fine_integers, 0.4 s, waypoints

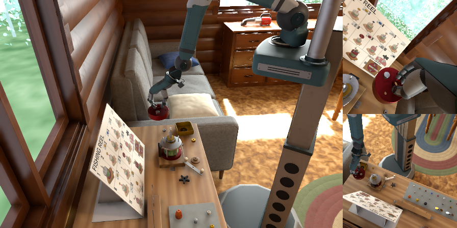R 517 278 225, 0 0 -100, 87 50 0, 18, tips 15 31 124, 21 65 125, 4 62 124. Base. Camera -72 1126 839, 44 -72 -54, -86 -51 -1
51683,27850,22528,15781,27154,67,1756,1491,3101,12392,2086,6483,12498,354,6230,12402,0,0,0

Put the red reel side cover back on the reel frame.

42361,33508,22390,13093,28585,30,301,1767,4991,11790,2045,5065,12049,419,5853,12230,3,1,-1
